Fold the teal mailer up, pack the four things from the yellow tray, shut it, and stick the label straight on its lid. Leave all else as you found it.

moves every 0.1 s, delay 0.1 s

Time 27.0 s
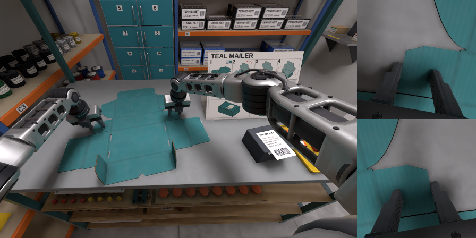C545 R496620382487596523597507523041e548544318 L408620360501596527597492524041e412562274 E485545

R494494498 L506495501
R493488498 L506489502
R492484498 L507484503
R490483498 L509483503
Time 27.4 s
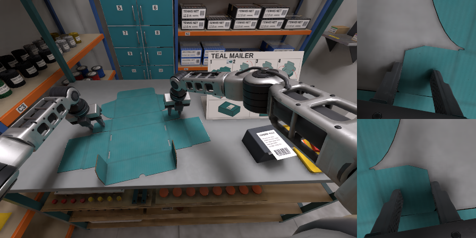C545 R496618381488596523597507523041e549543318 L409618360500596526597493524041e411562274 E485545

R489485497 L510484503
R488485496 L511485503
R490487497499500503500 L509487503501500497500
R503496500498500508500 L497495500502500492500
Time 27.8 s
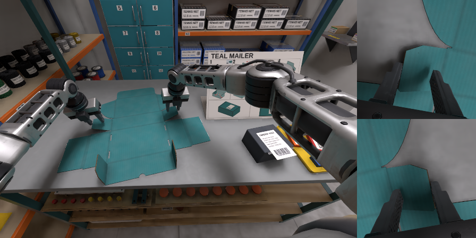C545 R493611381487596524597507523041e549539319 L411611361500596527597493524041e410560274 E485545

R516507503497500512500 L484506496503500488500
R517519504497500512500 L484520496503500488500
R507526502498500511500 L493527498503500490500
R498520499498500509500 L503519501502500491500
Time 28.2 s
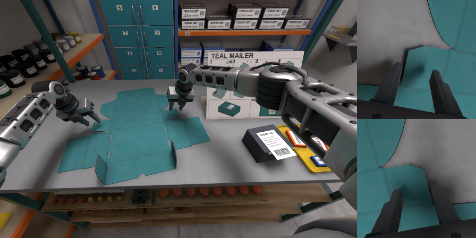C545 R497613382474595520595521523040e557542318 L407613360514594530595479523040e408561272 E485545

R492505498498500509500 L508504502502500491500
R491491498498500510500 L509491503503500490500
R492485499497500511500e508498500 L508486502503500490500
R490481498497500511500e509494500 L509481502503500490500
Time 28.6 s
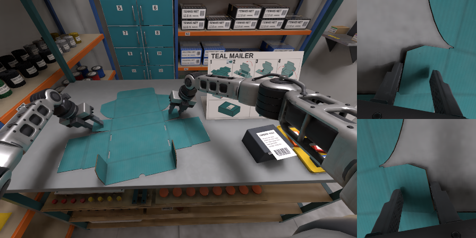C545 R495617381461591517591535522040e559548317 L409617360527590533591465522040e409562272 E485545

R488480497498500509500e507496500 L512481503502500491500
R486481496498500507500 L515481504501500492500
R484483496499500505500 L517481504501500494500
R489489497 L511488503
